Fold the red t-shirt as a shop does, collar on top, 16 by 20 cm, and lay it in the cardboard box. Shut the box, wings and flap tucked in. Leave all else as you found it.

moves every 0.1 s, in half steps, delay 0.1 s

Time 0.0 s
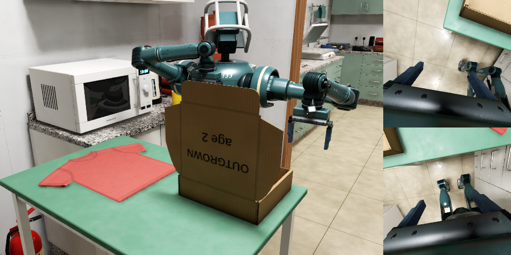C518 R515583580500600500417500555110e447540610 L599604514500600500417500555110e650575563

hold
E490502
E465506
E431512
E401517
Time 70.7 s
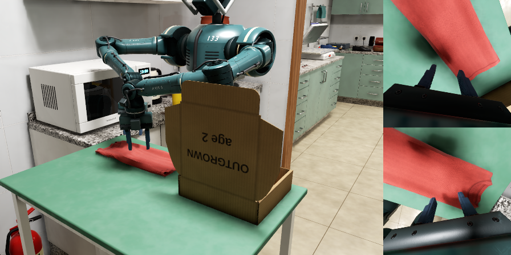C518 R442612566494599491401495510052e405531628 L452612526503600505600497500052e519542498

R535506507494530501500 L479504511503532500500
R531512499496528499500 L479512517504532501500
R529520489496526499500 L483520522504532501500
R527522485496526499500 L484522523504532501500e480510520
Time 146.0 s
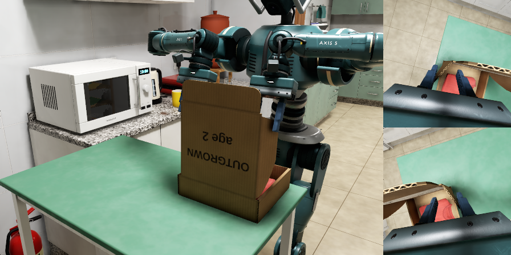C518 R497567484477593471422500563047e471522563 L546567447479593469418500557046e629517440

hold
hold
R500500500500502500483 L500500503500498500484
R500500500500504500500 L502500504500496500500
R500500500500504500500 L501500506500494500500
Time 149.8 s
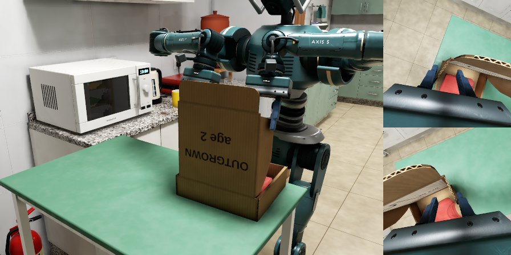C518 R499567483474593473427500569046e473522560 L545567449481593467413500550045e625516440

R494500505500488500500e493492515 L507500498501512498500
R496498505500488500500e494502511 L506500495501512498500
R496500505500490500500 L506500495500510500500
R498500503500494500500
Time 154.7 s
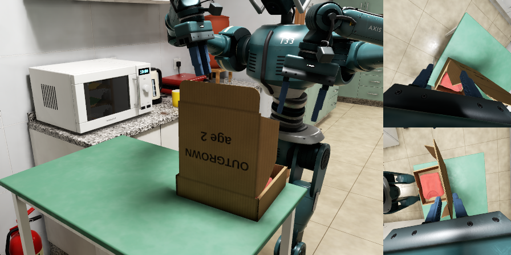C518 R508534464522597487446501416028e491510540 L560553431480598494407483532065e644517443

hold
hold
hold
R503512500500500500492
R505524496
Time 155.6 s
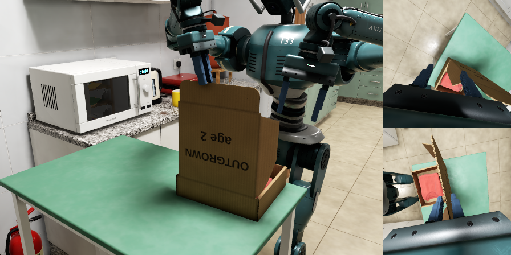C518 R510542464522597487445501416020e490515540 L560553431480598494407483532065e644517443

R507526498
R507524498e497506500
R504514498
hold
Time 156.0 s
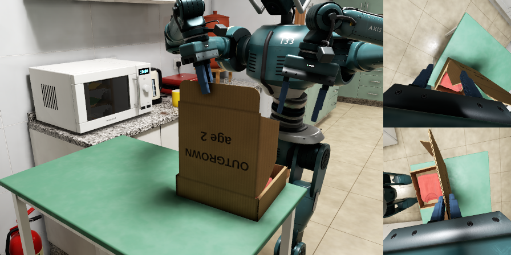C518 R511546463522597487445501416013e489517540 L560553431480598494407483532065e644517443

R500500500
R500502500500500500496
hold
hold
hold
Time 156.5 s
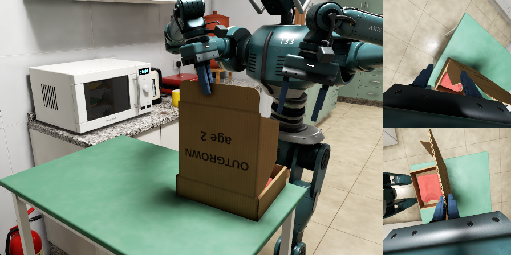C518 R511547463522597487445501416007e489517540 L560553431480598494407483532065e644517443

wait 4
R499502502490500507500
R500502503479500514500
R502502504475500516500
R504502505475500516500
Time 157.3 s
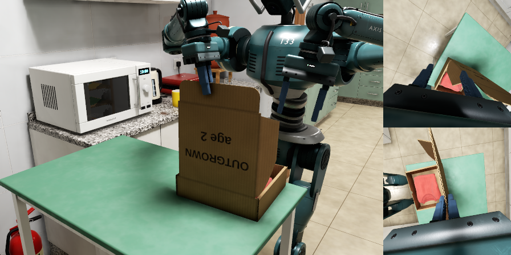C518 R511547463516596477446489417007e484518545 L560553431480598494407483532065e644517443

R504502505476500514500
R502502504476500514500
R502504504476498514500
R504506505479498514500
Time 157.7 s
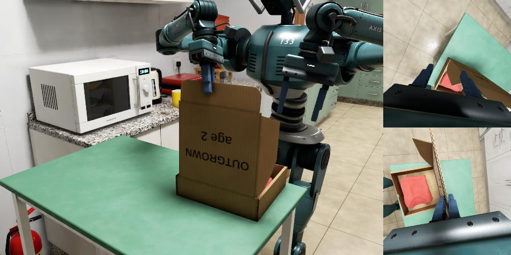C518 R512547465503591458449465421009e478519552 L560553431480598494407483532065e644517443

R504506505480500513500
R503508502480500513500
R503508502480500513500e486502522
R502510504479500514500
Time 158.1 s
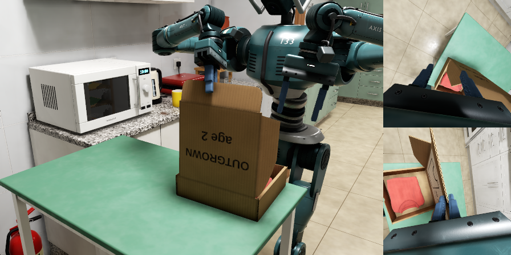C518 R513547466496584446452451427010e475520556 L560553431480598494407483532065e644517443

R500512503479500514500
R499514502479500514500
R499514502479500514500 L498500499
R499516502479500514500
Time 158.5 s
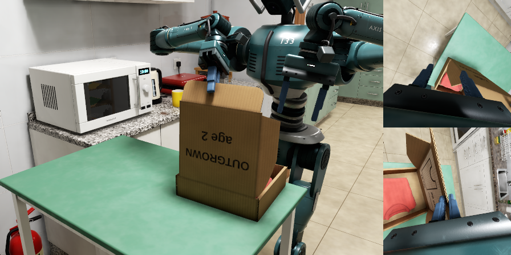C518 R514548467487571431460433438009e473521560 L561553431480598494407483532065e644517443

R499516502479500514500
R500516503479500514500
R499516502482502514500
R499516502482502514500
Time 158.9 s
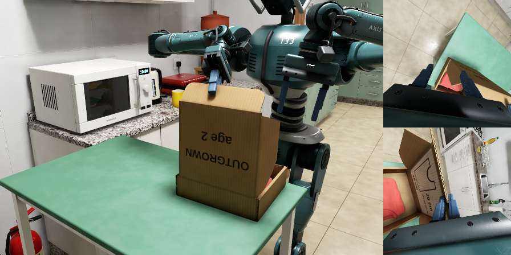C518 R514549468481559422467421449009e471525562 L560553431480598494407483532065e644517443

R500516500482500514500
R500514500480500513500
R499514502480500513500
R499514502482502514500
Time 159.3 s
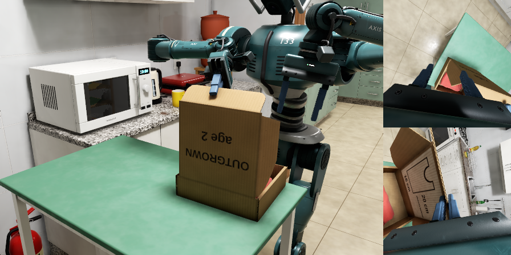C518 R515550469476544414475411462008e471530564 L560553431480598494407483532065e644517443

hold
R497508498498500503500
hold
hold
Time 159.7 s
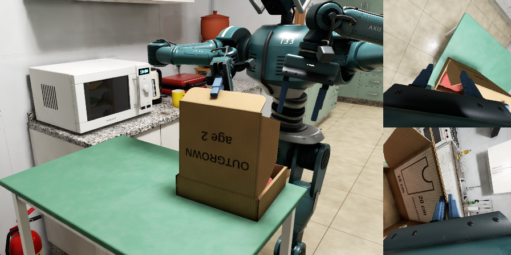C518 R515551469474536411480407468008e470532564 L560553431480598494407483532065e644517443

R497510498495502504500
R497512498488502509500e502512497
R498514499487502510500
R498512499487500510500
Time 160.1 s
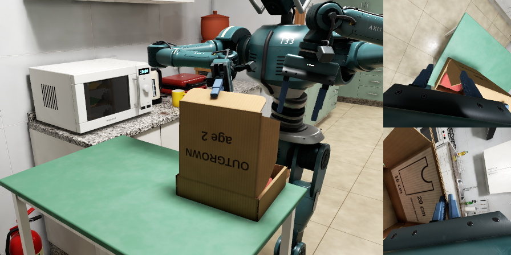C518 R515552470471528408484404476008e471534564 L560553431480598494407483532065e644517443

R498514499485500509500
R498514499485502509500
R497512498488502509500
R497512498491500508500
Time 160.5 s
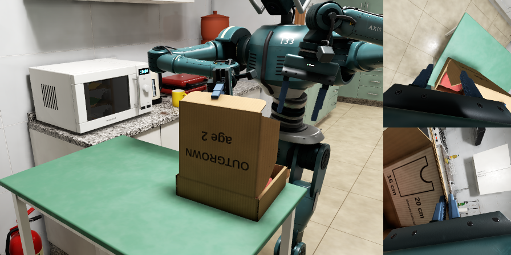C518 R516553470470517406490402485008e471538564 L560553431480598494407483532065e644517443

R497512498490500507500
R497512498490502507500
R497512498492502507500
R497512498492502507500
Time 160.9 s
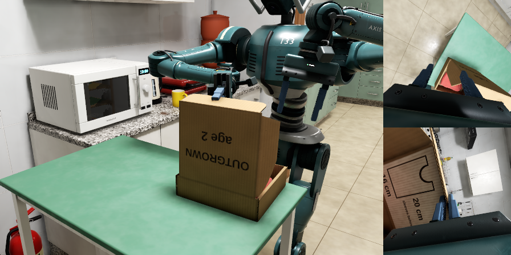C518 R516554470470507405496400494008e471542564 L560553431480598494407483532065e644517443

R497512498491502505500
R497510498491500505500
R495510496492500507500
R495512496492502507500
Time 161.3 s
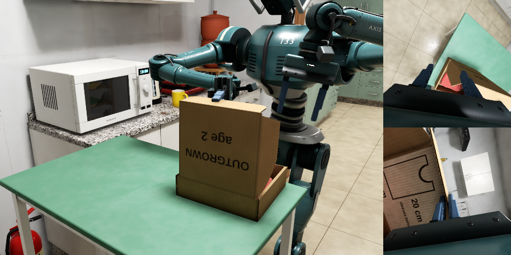C518 R516555470470500405500400500008e472545565 L560553431480598494407483532065e644517443

R495512496492502507500
R495512496494502505500
R497512498498502503500
R497510498
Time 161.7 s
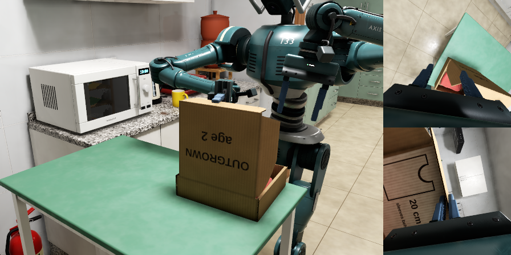C518 R516556470470492405504400507008e472548565 L560553431480598494407483532065e644517443

hold
hold
R494502495513502493508e498482496 L497504500505498496500
R494494495524502486500e494462495 L494506501512494494500
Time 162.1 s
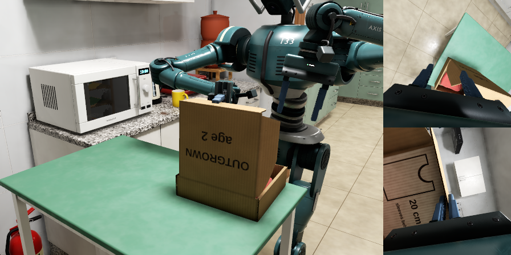C518 R516556470470496405502400504014e472546564 L560553432481598495407483531065e643517443

R495486496527502485500e492458497 L493506500514494495500
R497486500527500485513 L493506502514494495500
R498488499526500482500 L495506504515494494500
R495490496526500482500 L493506502515494494500
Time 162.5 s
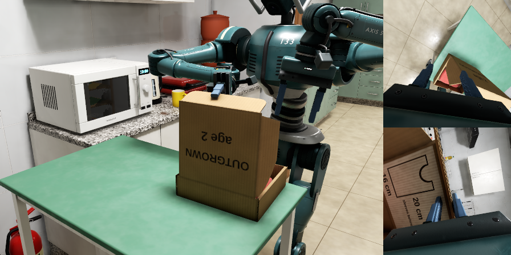C518 R515553470470518406490402484030e471538564 L559554432485599505405484525065e639517442

R496490495527500485500 L493506502515494494500
R495490496527502485500 L494506501513494493500
R500490497525500484500 L493506502512494494500
R496490502525500484500 L493508502514494495497
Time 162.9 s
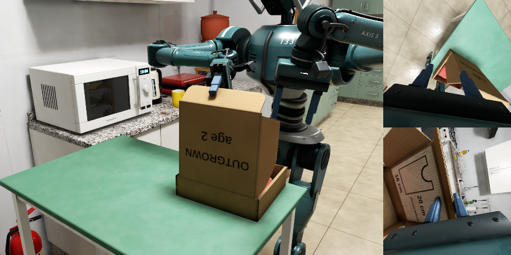C518 R515551469474542413477410464030e471530563 L557556432489598516403486518065e635517441

R484484521522500484500 L494506501514494495500
R469480540520500487500 L496504502512494494500
R462478549519500489500e480466558 L495504504512494494500
R462476549519500489500 L495504504512496494500
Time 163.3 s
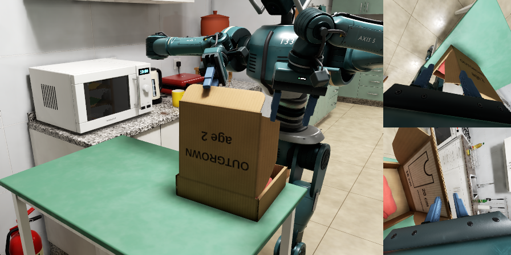C518 R509547476478555419469418452030e468524572 L556557433492597525402489513062e631518440

R465476549518500486500 L494504501511496496500
R465478546518500486486 L494504501511494496497
R463488532516504482500 L494504501511494496500
R463498515514506475500 L496504502511496496500
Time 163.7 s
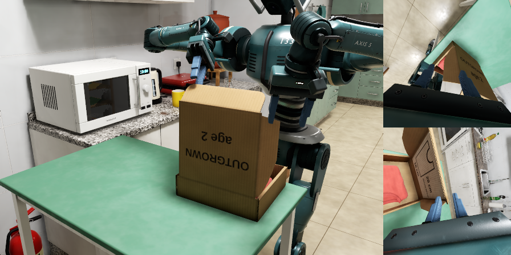C518 R501542485484567427460428443018e465520583 L555558433494594533401491509059e628518440

R464504505514508473500 L494506501511496496500
R465504503514508473500 L493504502512494494500e484498501
R464504505512508471500 L493504502514494495500
R464504505511508473500 L494502501512496497500
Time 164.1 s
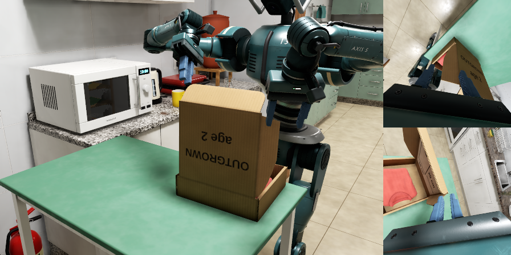C518 R493543486496576435443445439016e464522587 L554558433496591541400494504059e624519440

R465504506512508474500 L494504501511496496500
R465502506514508473500 L494504501511494496500
R465502506512510471500 L496504502512494494500
R465502503511510473500 L495502504512496494500
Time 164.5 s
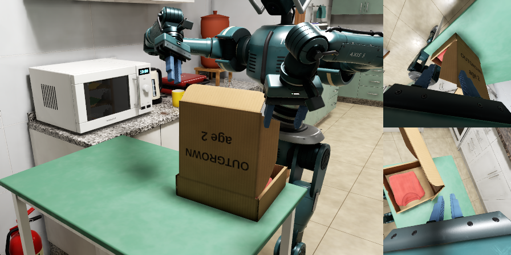C518 R486543488509581442429464439016e464524588 L553559434498587549400497500059e621520439

R465500503512508474500e500500500 L493504502511496496500
R469506504514506473491 L493504502511496496500
R488530499520504477500 L487512510
R509558492525502481500 L481520518
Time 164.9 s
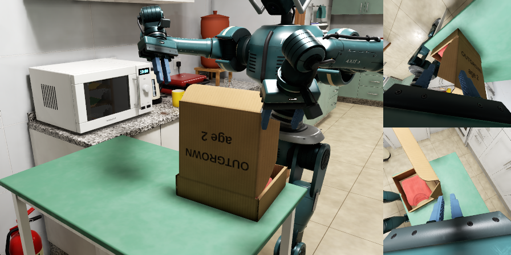C518 R480546488522584450421485440007e464525586 L551561435499583555400501497059e617521439

R520572490528502484500 L477524523
R520572490529500482500 L476522522500498500500
R520570490529500482500 L477522523
R519564492525500484500e510514457 L479522521
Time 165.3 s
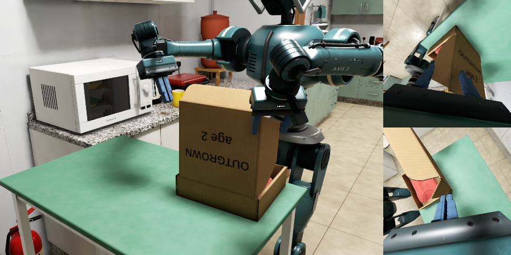C518 R484562486534589469421509440003e466530576 L546566440499583555400501497059e615524439

R514540495516500489500e508508473 L486514512
R503512500 L496504505
hold
hold
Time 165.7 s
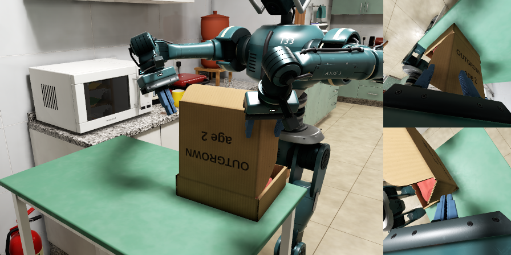C518 R486567486539589475421518441003e467531572 L544567441499583555400501497059e614524439

R506504499499504494500 L498502503499500502508
R510506500499508489500 L497502508
R510508503500510487500 L498502509499500502500
R510506503498510486500 L498502509499500502500
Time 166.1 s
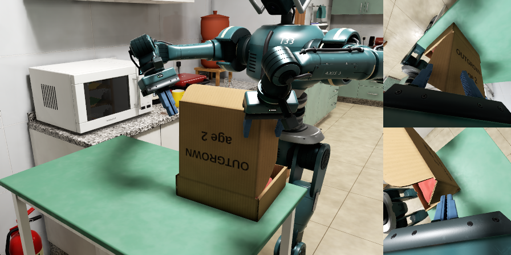C518 R487568486544586472420523445003e467533574 L543568443498584554400500497067e615524439

R512508501498510486500 L498504509497500500500
R512506501499508489500 L498504509497500500500
R510504500498506493500 L497502508
R511502499 L497500508499500502500
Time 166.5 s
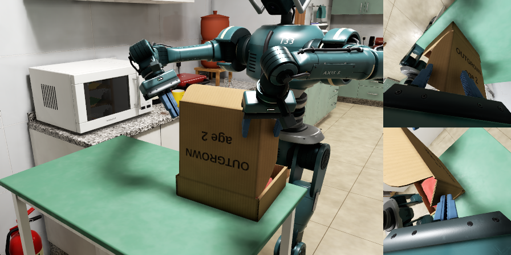C518 R490569486548582469419528449003e466536577 L543568445498585553400499497068e615524439

R510500497 L497500508
R510500497 L497500508
R510500497 L495500509
R508500496 L495500509
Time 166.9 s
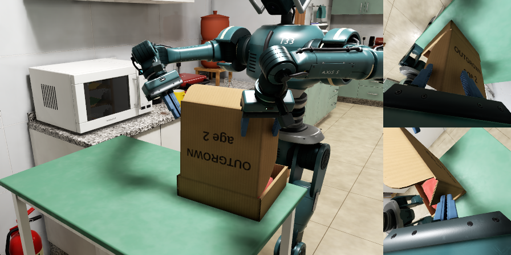C518 R491569486548582469419528449003e466536576 L542568446497585553400499497068e615524439

R508500496 L494500508e494490501
R508500496 L494500508e494490501
R508502496 L494502505e497502500
R508502496 L494502505e497502500
